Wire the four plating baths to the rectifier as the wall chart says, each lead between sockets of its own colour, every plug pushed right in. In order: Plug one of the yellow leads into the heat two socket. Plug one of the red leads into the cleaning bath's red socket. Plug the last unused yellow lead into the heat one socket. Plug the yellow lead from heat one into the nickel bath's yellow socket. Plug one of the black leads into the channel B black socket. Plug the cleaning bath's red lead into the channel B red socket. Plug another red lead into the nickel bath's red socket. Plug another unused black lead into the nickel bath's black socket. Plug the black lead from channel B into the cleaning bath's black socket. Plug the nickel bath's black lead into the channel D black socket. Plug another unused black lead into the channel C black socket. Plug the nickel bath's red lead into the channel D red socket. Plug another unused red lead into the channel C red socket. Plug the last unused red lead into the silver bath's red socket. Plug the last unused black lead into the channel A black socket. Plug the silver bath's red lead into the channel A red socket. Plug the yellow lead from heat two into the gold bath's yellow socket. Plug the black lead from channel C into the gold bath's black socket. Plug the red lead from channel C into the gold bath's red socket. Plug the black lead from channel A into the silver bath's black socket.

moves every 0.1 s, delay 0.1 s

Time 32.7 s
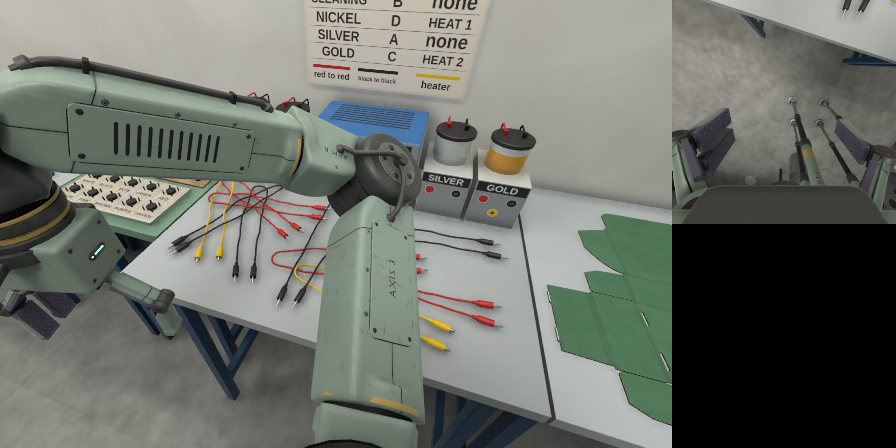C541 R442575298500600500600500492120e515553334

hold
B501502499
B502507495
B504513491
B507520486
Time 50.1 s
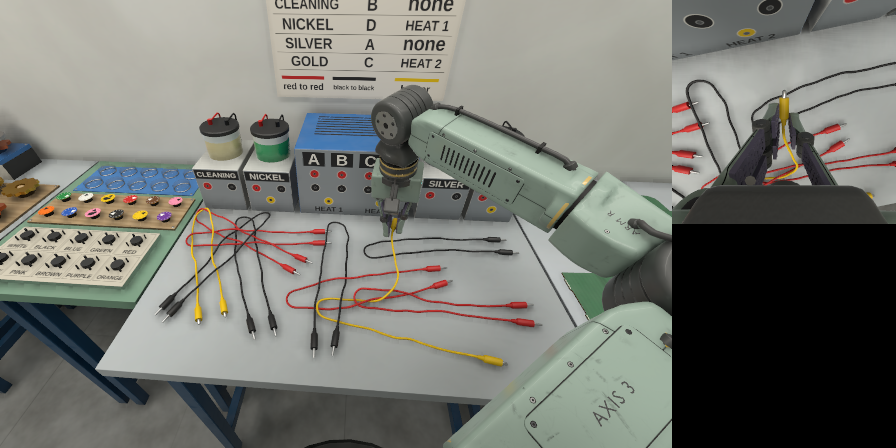C541 R533604372508599513596495474011e580555291

R492506527503489502500
R497512528503489503500
R501513521502493503500e497510508
R500510512
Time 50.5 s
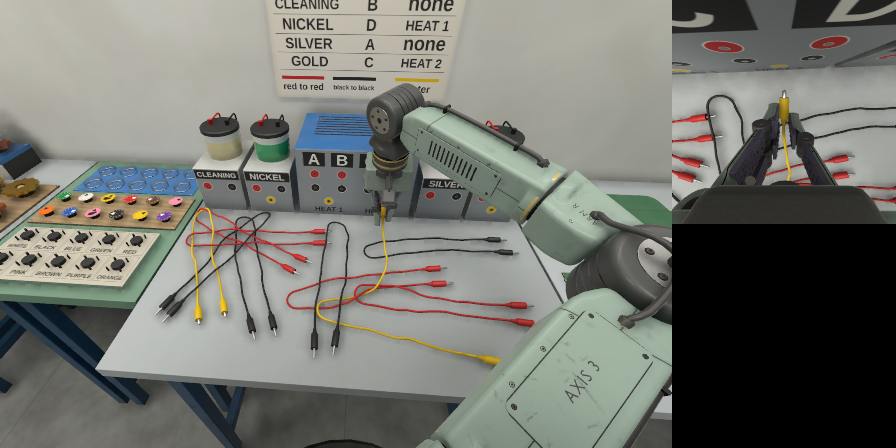C541 R530606383503598518599499489011e577560298

R500505505
R500503502501500500500
hold
hold
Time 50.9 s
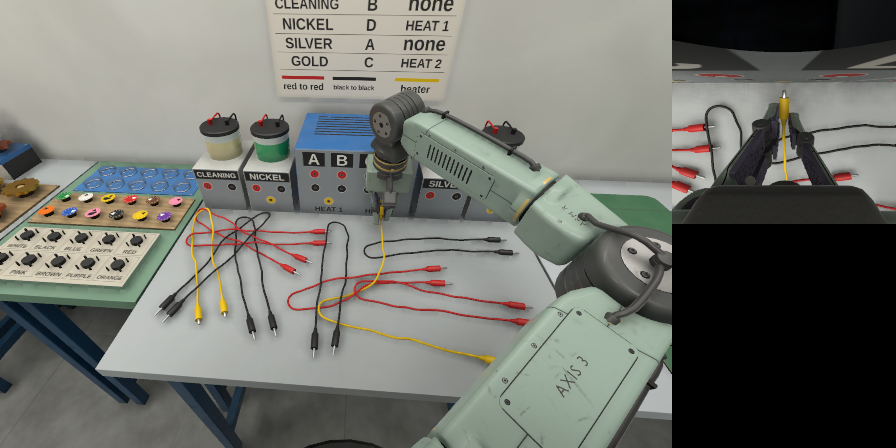C541 R530609386502598519600500491011e576561299

hold
R500499503500499500500
R500499507
R500500509499499500500
R500500510
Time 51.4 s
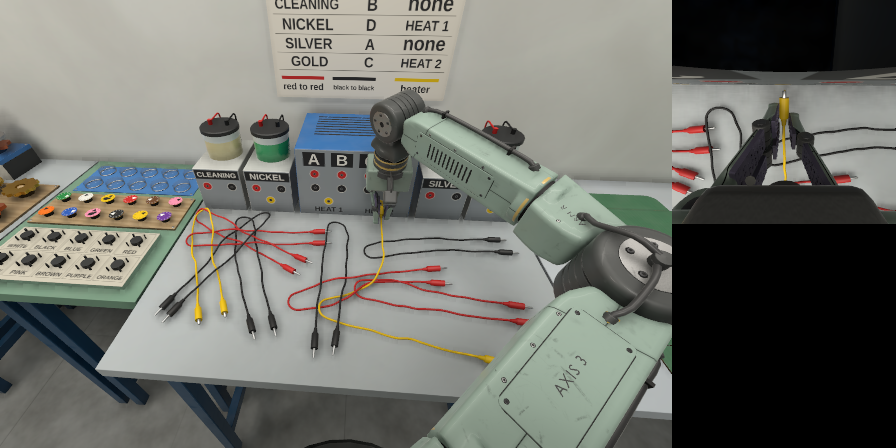C541 R530609388501598519600500492011e576561300

R501500509
R501500508501500499500
R501500509
R501500510
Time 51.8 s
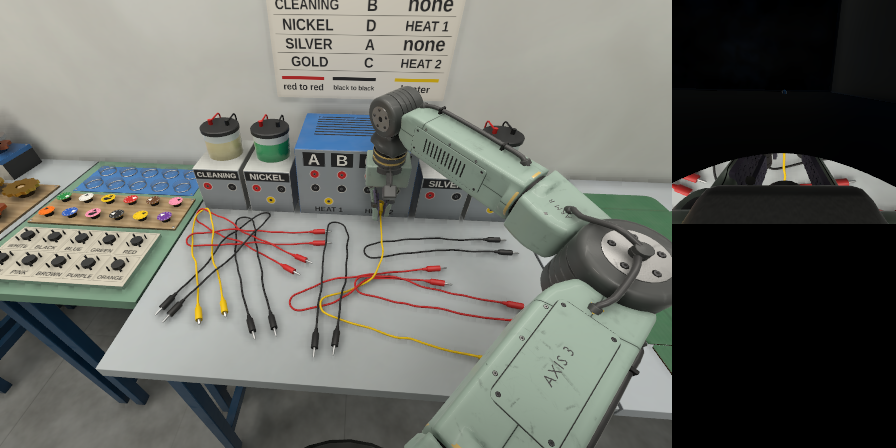C541 R530609390501599517600500493011e574562303

hold
hold
R501501503
R501501501
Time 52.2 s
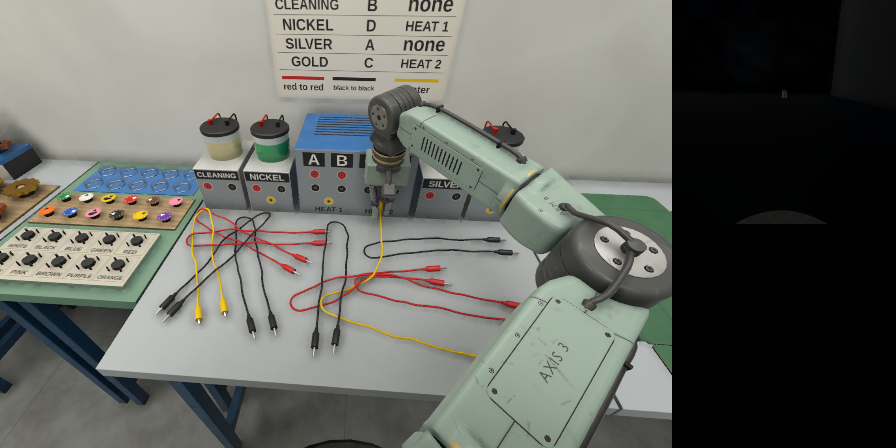C541 R530609391502599517600499493011e573562304

R501501500
hold
hold
R501500501500500500510
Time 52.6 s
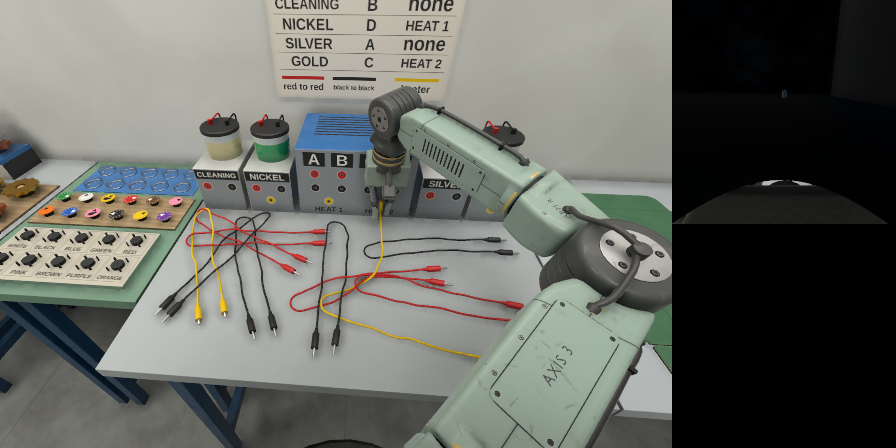C541 R530609391502598518600499493011e574562302

R501500501500500500508
hold
hold
hold
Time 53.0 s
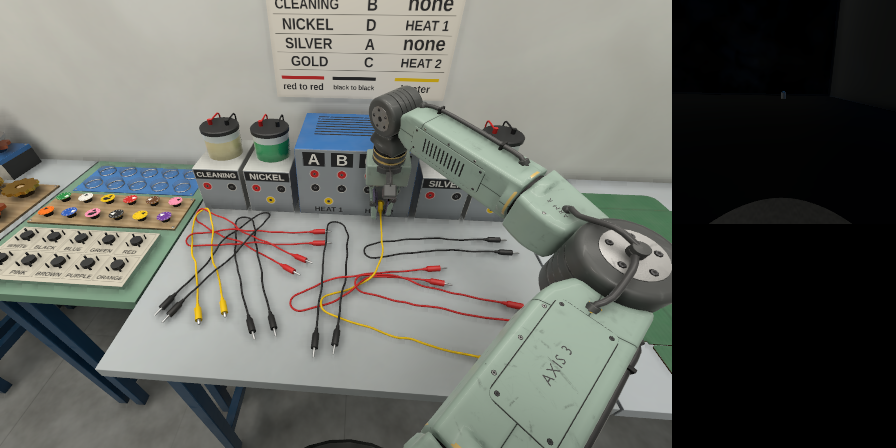C541 R530609391502598518600500493019e573562303

hold
R500486499
R499471496500501500500e498483497
R497466484499507500500e500477492
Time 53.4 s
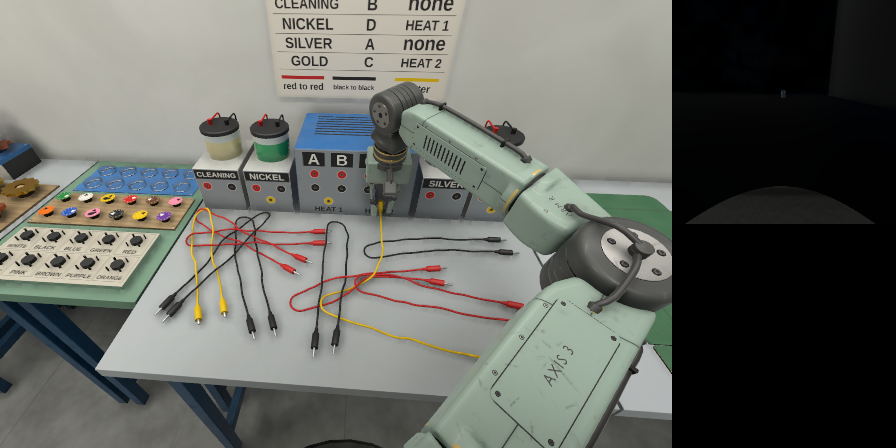C541 R530605391502598518600500492019e573561302

R492471472498513501529e503479488
R475484476497516501500e495485500
R457496487496516501500e483489516
R445503497496516501500e473491528
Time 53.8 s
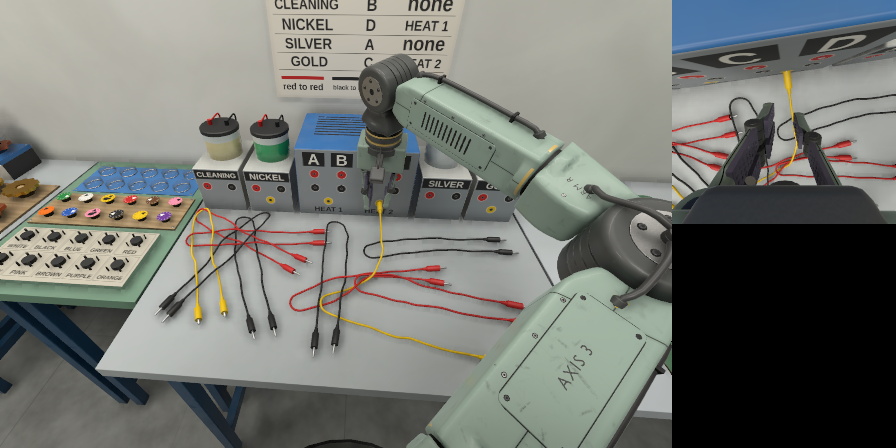C541 R523596383504599515597500475028e573553300

R444504501496516501500e469493530
R445504503497517501500e467496530
R447505503497519502500e467496527
R465503502500533503500e477494516
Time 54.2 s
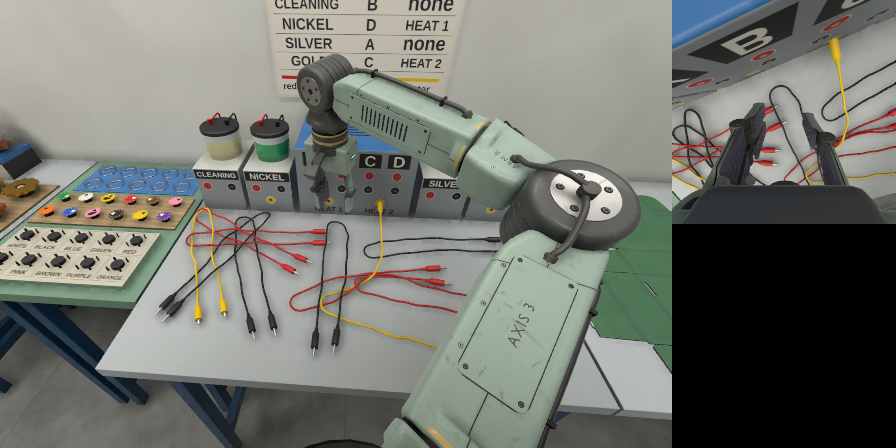C541 R500597383506599509588500453048e561550312

R486500500502548504500e491493504
R500500500503556505500e499492497
R498500500503556506500
R478502501500542503500
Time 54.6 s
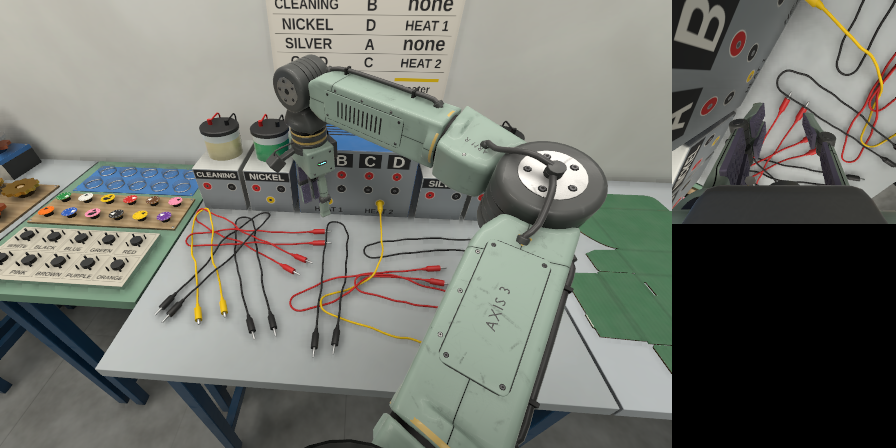C541 R494598384506600508540505408048e555547316

R460504502497527501500e468497520
R460511502495516500500e467501521
R477516501496511500500e479505514
R494516500497506500500
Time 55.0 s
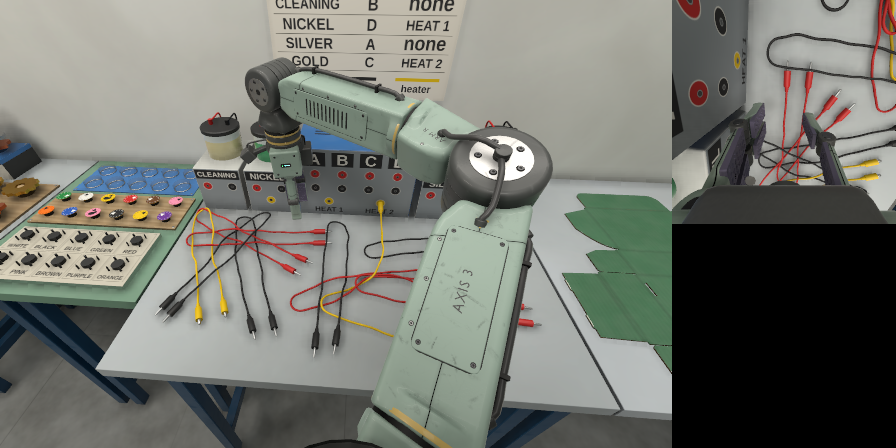C541 R481601384506600501503501400048e545546322

R502512501
R504506501
R503503500
hold
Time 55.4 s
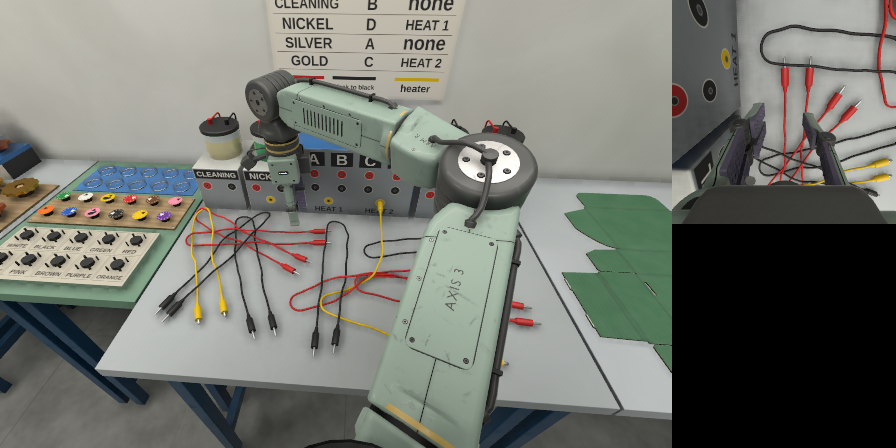C541 R481605384506600499500499400048e544548323

hold
hold
R506507500500500501470
R512514500
R516518500500499501500
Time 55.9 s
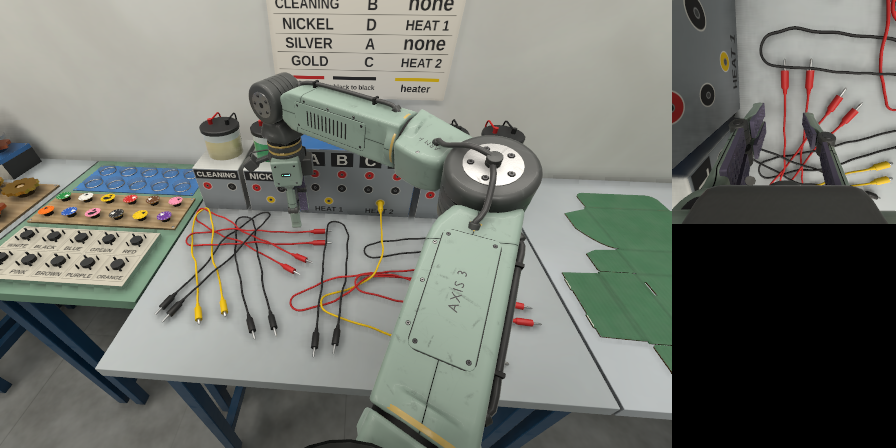C541 R483607384506600500500500400046e545549323

R515517499
R514518499501499501500
R511519500e512508495
R507515500500499501500e507504497
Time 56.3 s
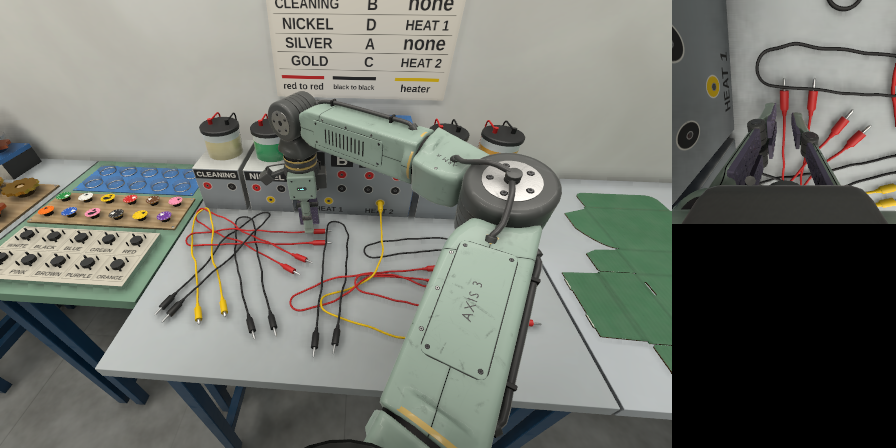C541 R489614384504600500502500400018e551553321

R503508500
R501503500
hold
R500500500500500500482
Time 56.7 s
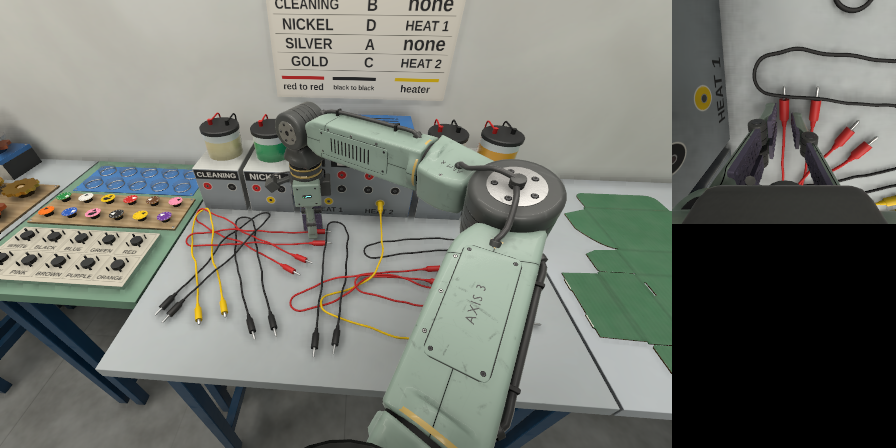C541 R490618384504600500502500400018e552554320

hold
R500500500
hold
hold
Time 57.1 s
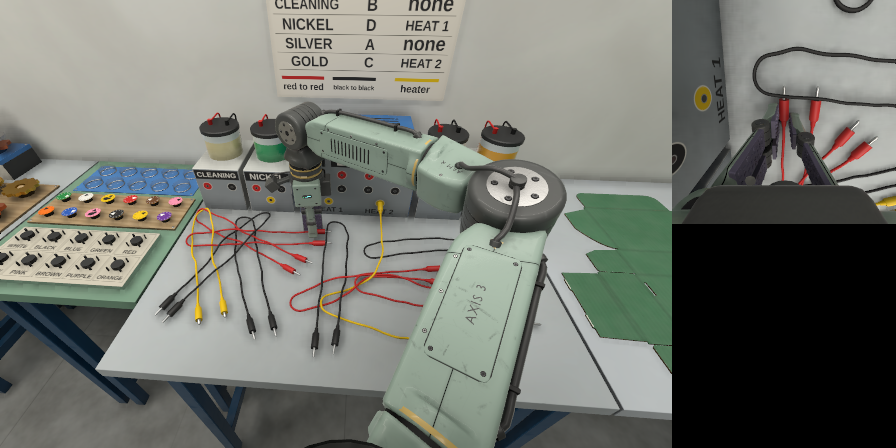C541 R490618384504600500502500400012e552555320

hold
hold
hold
R488496499
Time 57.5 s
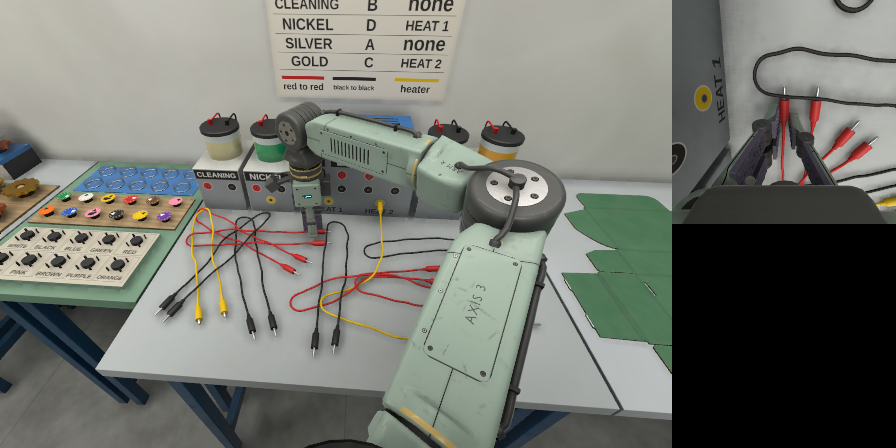C541 R490618384504600500502500400011e552555320

R477490497500499500500
R474484493500492500500
R478479489500485500500
R481477489500481500500
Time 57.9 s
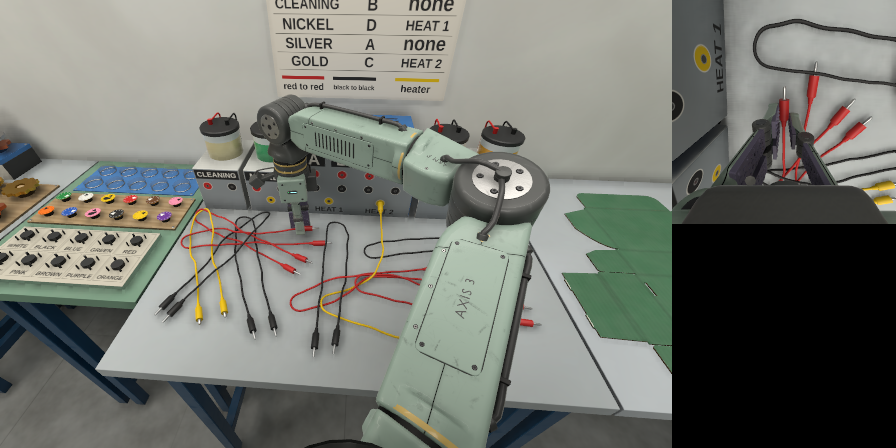C541 R482613382504600501509500400011e549553322

R480478490500481500500e490489502
R475484495500481500500e484492506
R471489500500481500500e479498510
R468493504500480500500e475501512
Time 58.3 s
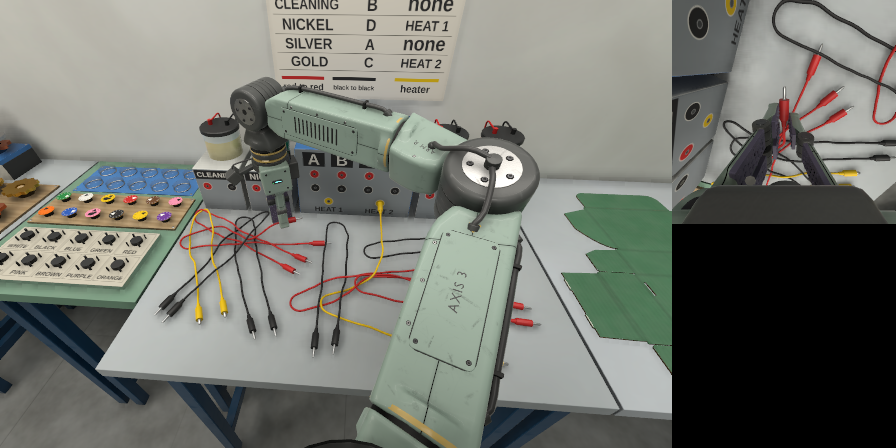C541 R473605379503600502536500407011e544550323

R469494505500480500500e475501511
R469494505500480500500e474501511
R468494505500481500500e473501510
R468494505500481500500
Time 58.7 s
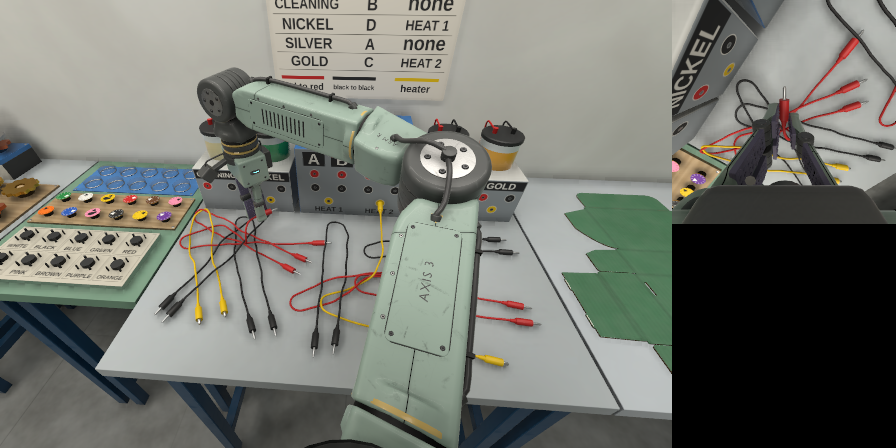C541 R460602381503600502561500420011e534550328

R468494505501481500500
R469493505501481501500
R468493504501480501500
R469494504500480500500e470499505
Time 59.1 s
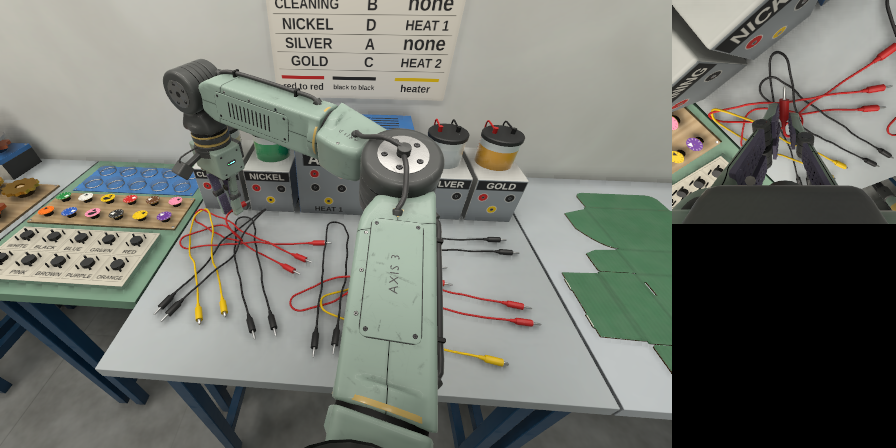C541 R447600384502600503580500440011e522551332

R468494505500481500500
R469494505501481500500
R469494505501481500500
R469494506501480500500
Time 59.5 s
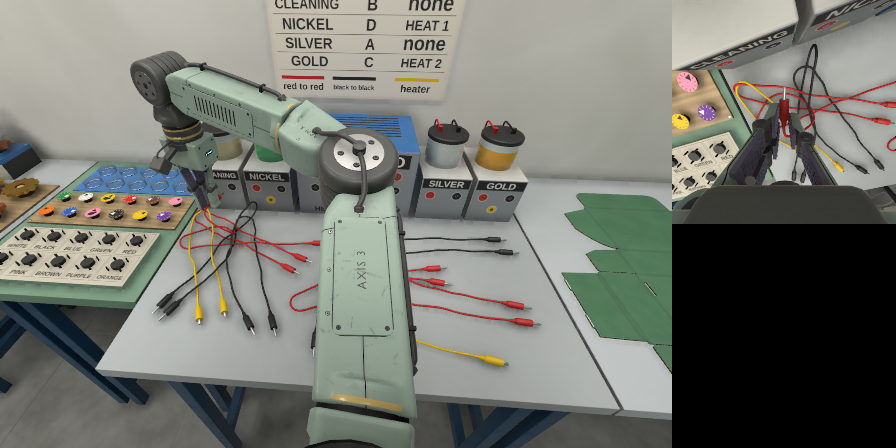C541 R434597386501600504593500465011e509551334

R472495509500481500500
R482504515500484501500
R493512520501488501500
R501515518501493500500e492506501
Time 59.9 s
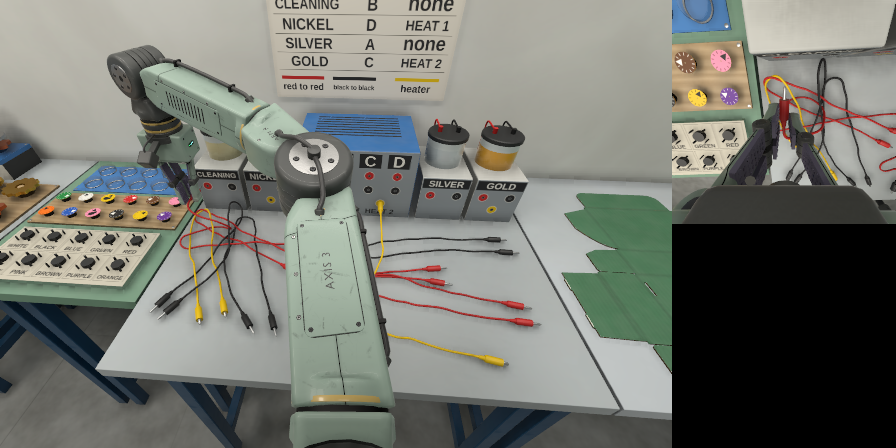C541 R425597390500600503599500488011e496553335

R501511510
R500506504
R500503502
R500501501
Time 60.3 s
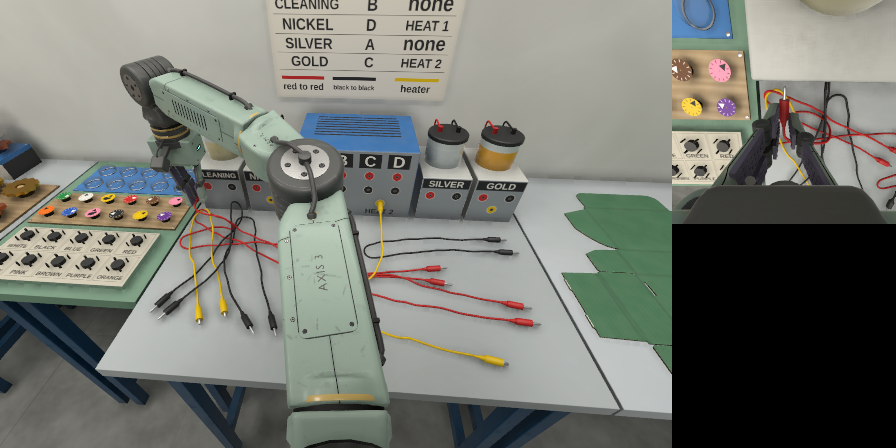C541 R425601394500600504600500493011e494555335

hold
hold
R501500504
R501500507500499500500
R501500509
